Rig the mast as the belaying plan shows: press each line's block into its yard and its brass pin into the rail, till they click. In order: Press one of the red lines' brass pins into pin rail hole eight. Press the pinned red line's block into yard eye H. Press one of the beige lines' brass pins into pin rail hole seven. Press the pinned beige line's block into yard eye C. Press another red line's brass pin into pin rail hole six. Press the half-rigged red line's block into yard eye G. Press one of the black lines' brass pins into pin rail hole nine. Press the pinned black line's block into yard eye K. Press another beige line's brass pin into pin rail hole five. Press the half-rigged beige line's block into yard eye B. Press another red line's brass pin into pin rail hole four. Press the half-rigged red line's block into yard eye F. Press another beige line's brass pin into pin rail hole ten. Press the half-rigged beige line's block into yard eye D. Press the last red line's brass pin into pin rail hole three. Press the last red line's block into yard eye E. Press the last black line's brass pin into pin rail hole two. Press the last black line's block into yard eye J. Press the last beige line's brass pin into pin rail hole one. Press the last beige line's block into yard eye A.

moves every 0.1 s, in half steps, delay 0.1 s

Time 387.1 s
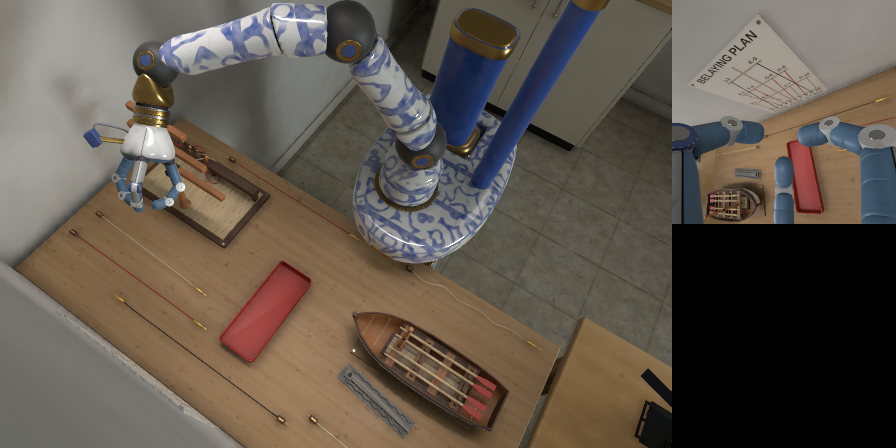C562 R424691356490565425486574566030t500473633i518510633m481510633e508634409

R498596498522472505500t500504500
R498594498520470505500t500503499i498499499m502499499e453542491
R498596498520468503500t500506497i493496496m507496496e451546489
R498594500520470503500t500501500i499500500m501499500
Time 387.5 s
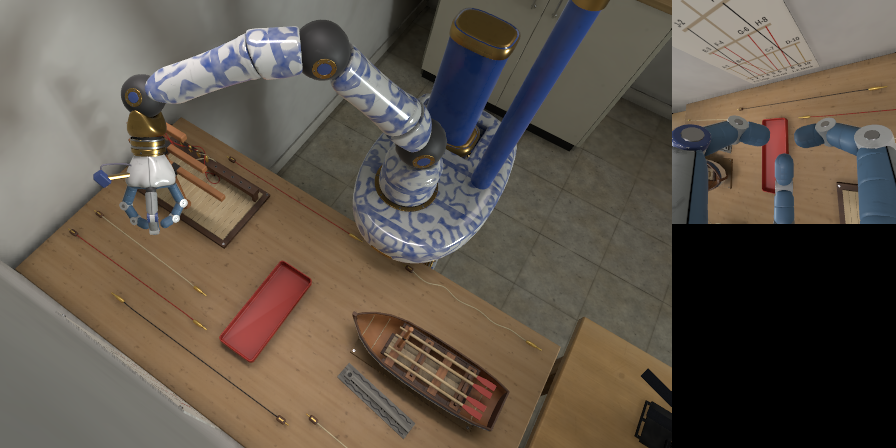C562 R424712356503576435468562572023t500478632i516509632m484509632e498643406

R500594498518470503500t500504498i495497497m505497497
R500596498516468501500t500501501i503502502m496502502
R498596498516468501500
R498594498516468499500m496502502
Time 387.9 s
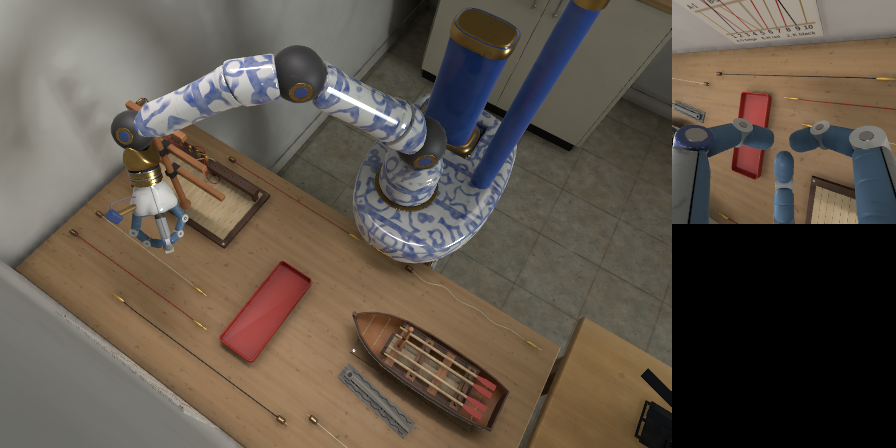C562 R424732356516584448451553569017t500482632i514508631m486508631e489655401

R498594496516468499500
R498596496516466499500
R498594498514466497500
R500582498512472497500
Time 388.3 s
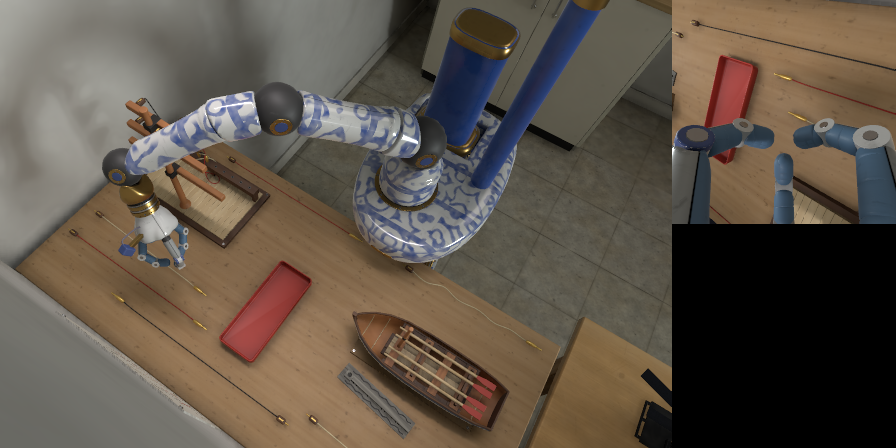C562 R424752356529588463436546561021t500481632i516509632m484509632e480673395

R500572500510476497500
R500552498506482498500
R500534500504488498500
R500514500502494500500
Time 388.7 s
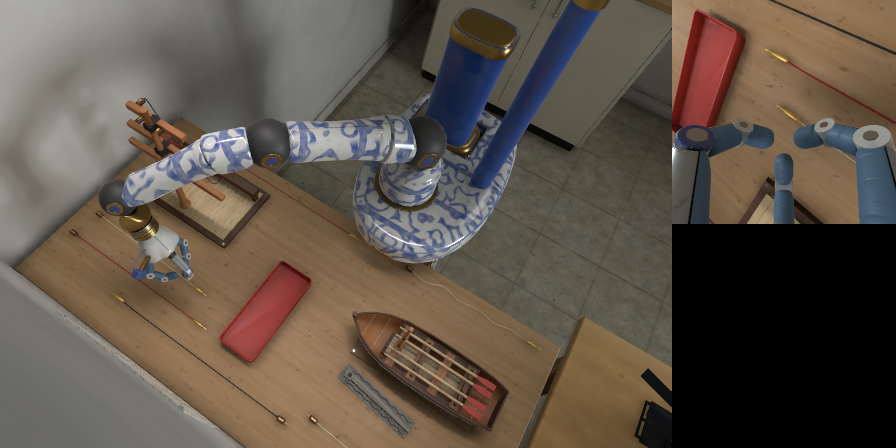C562 R424766356536589473428545552021t500481632i516509632m484509632e477687391

hold
hold
R500500500
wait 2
R504512498
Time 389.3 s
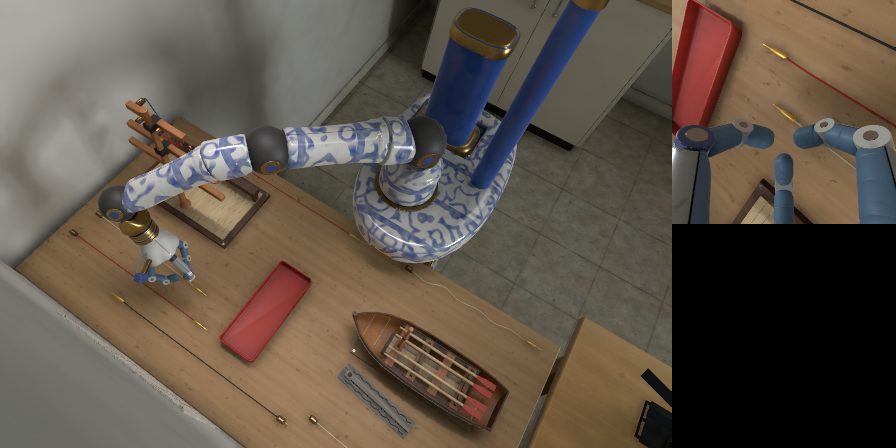C562 R424767356536590475427544551021t500481632i516509632m484509632e477688391

R508526497
R514542495500502500500
R518554493
R519556491
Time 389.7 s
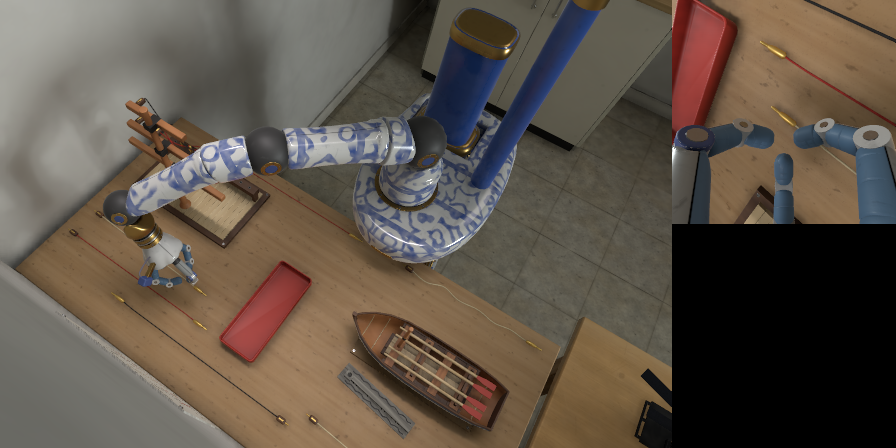C562 R426774355536590474427544552021t500481632i516509632m484509632e477689390

R517548491
R514536493
R510526495
R504516496
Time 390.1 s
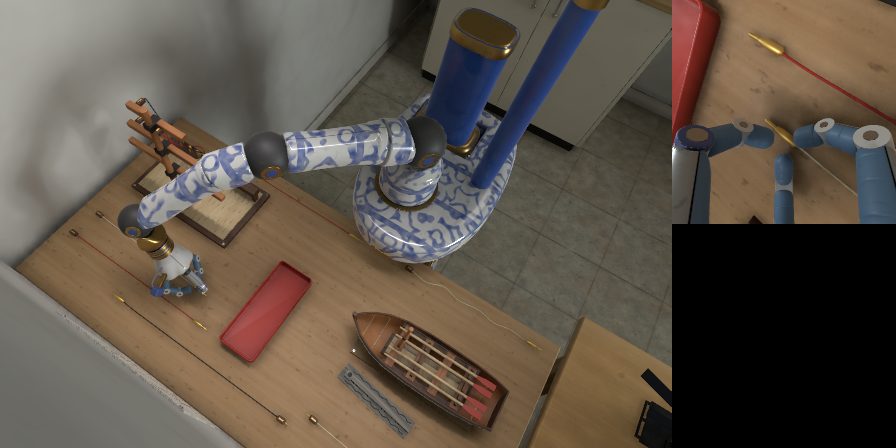C562 R430783353536590474427544552021t500481632i516509632m484509632e477691389

R502510498
Ri501501501
Rm500502502
Rm499503502
Ri502502502
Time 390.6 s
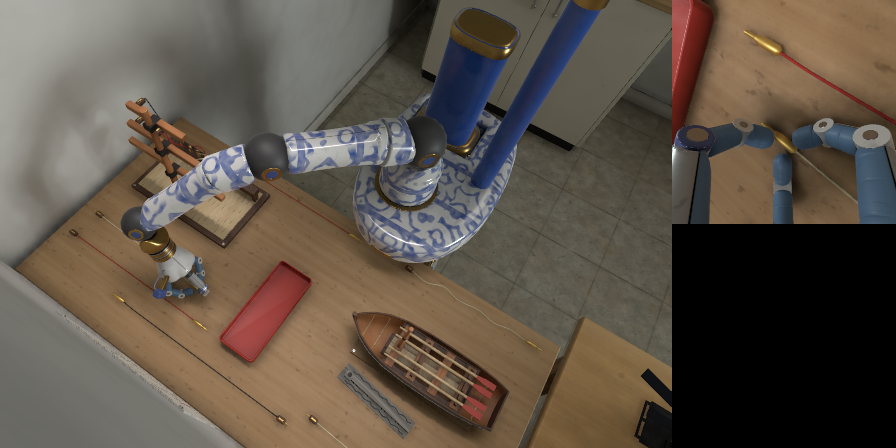C562 R430784353536590474427544552020t500481632i516508631m484508631e477691389

Rt500503500i499501502m501501502
R502508498t500505500i497499501m503500501
R502510498
Rt500504500i497499501m503500501
Rt500499501i497499502m503500502
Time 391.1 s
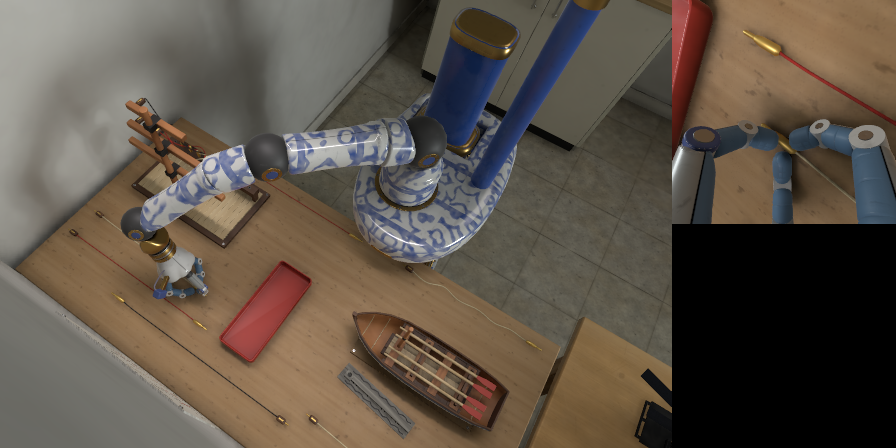C562 R430784353536590474427544552013t500486632i513506631m486506631e477691389

Rt500499500i497499501m503500501
R502508500t500499500i496499501m504500501
Ri501502501m504500501
Rt500501499i499501500m500502500
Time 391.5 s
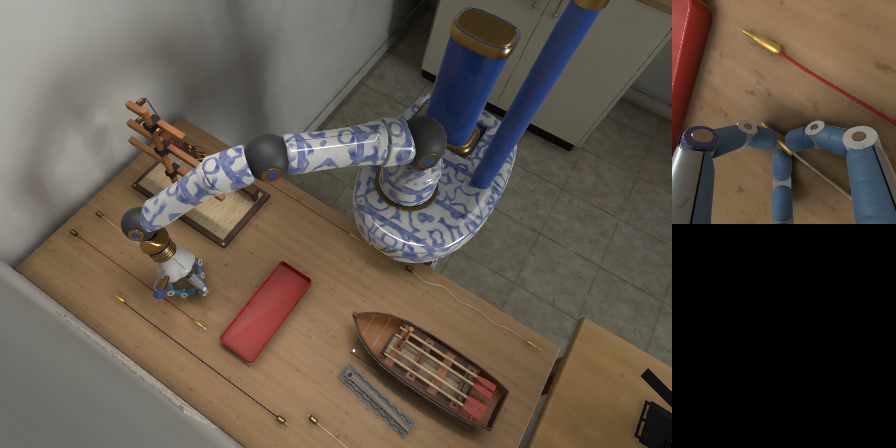C562 R430784353536590475427544552009t500485632i510504632m489504632e477691389

Rt500503498i497500498m502501498
Rt500504498i496499498m502500498
Rt500503499m503500499
Rt500502500
R502504500
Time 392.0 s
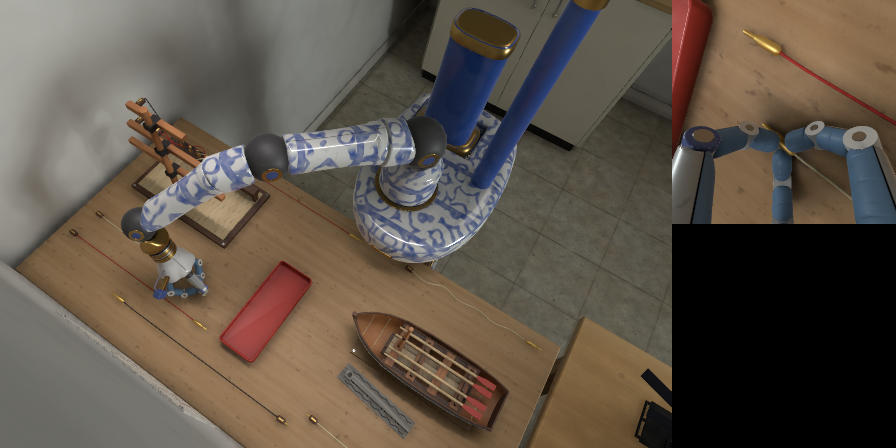C562 R430785353536590474427544552008t500487631i510504631m489504631e477691389

R502500500i496499498
R502490500
R502480500i495498497m504499498
R500468500t500501499
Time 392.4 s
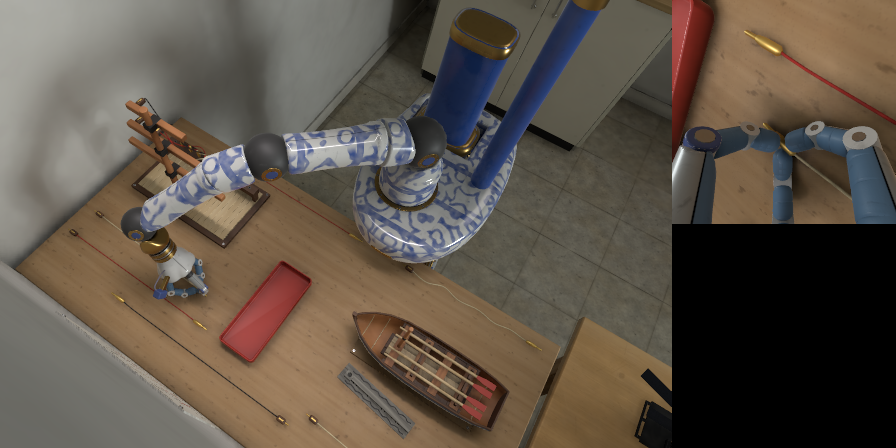C562 R430783353536590474427544552007t500488631i510504631m489505631e477689389

R498462500t500501499
R500466500i496499498
R500474500
R500486500
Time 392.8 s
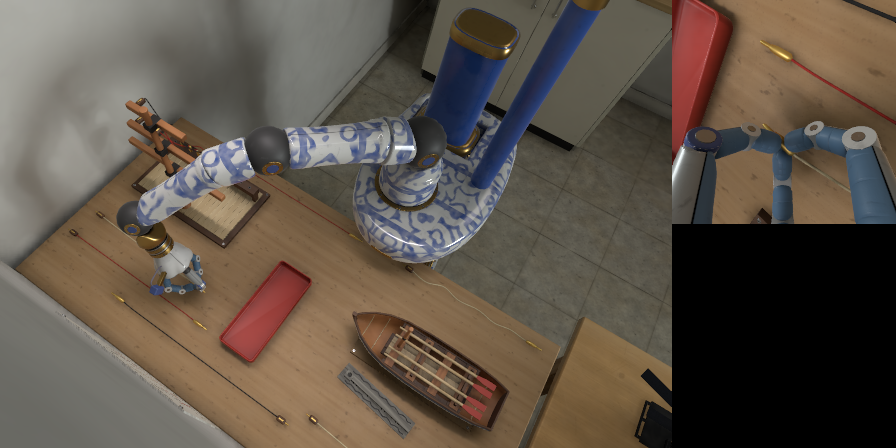C562 R430777353536590474427544552007t500488630i510504631m489504631e478685389

Ri495499497
hold
hold
R504488498500502502500m505499497
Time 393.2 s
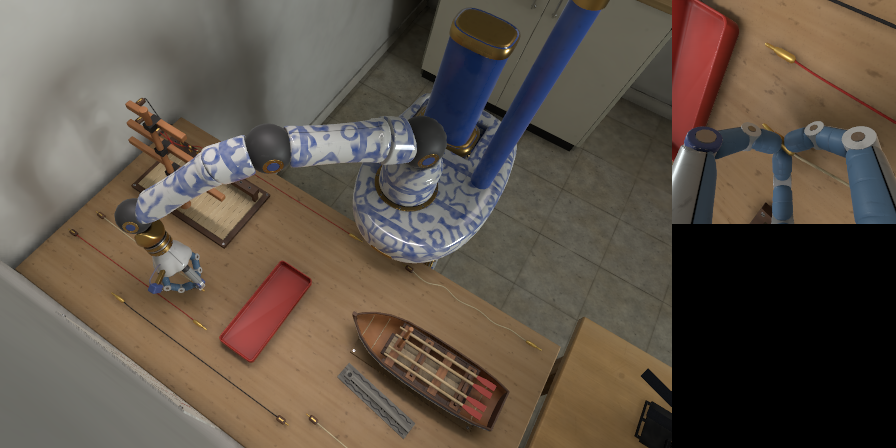C562 R430775353536590474427544552007t500488630i510504631m489504631e478684389

R506472496500502506500i494499497m506499497
R512448493499502512500
R515430491499502518500
R519408487499502522500i494499496
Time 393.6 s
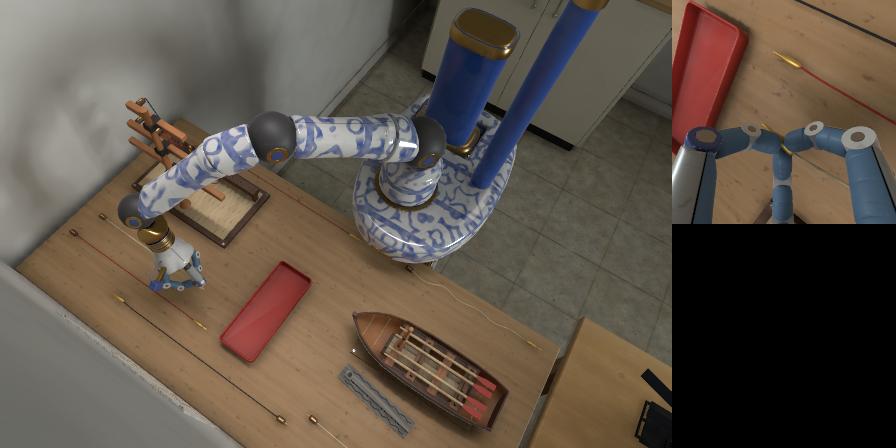C562 R432766352528592473424538553006t500489630i509504632m489504631e483669389

R521396485500504524500
R523392484500504526500
R525392486500504526500
R523390484500504526500
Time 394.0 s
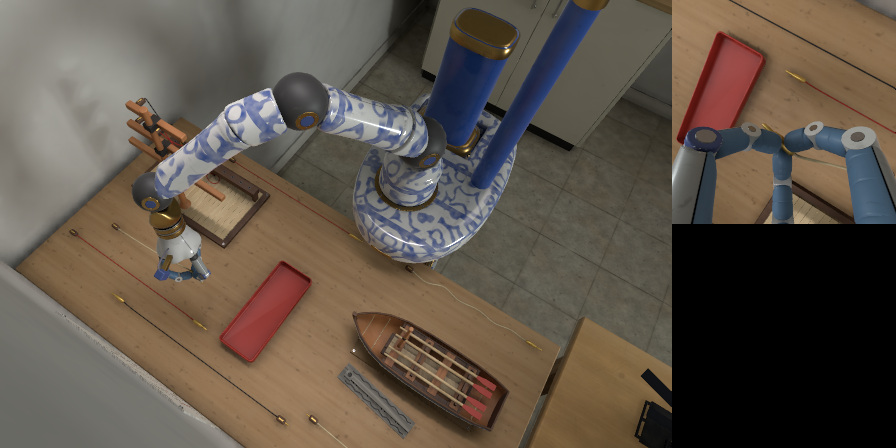C562 R436744348509596472420524555006t500489630i509504632m489504631e498646390

R523392484500504524500t500500501
R523392484500502524500
R523394484502502526500
R521394485502504526500m506499496
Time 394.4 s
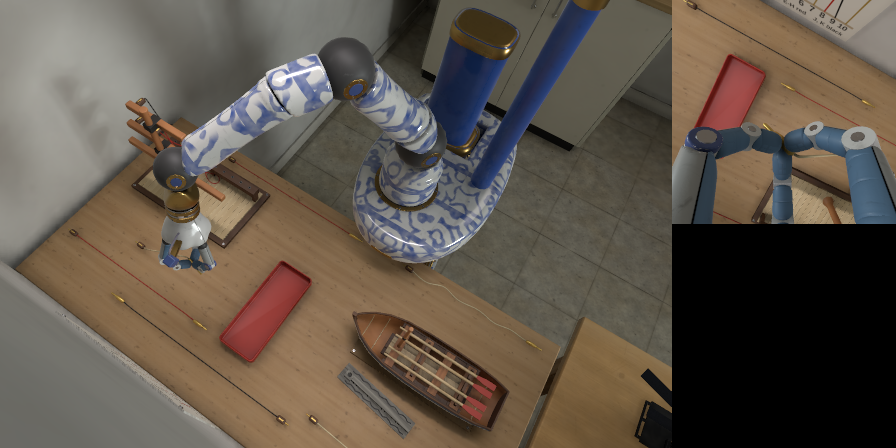C562 R440721345490595472418508557006t500489631i509504632m489504631e516631392

R521392485502504526500
R523392484502504526500
R523394484502504524500
R519406487499504522500
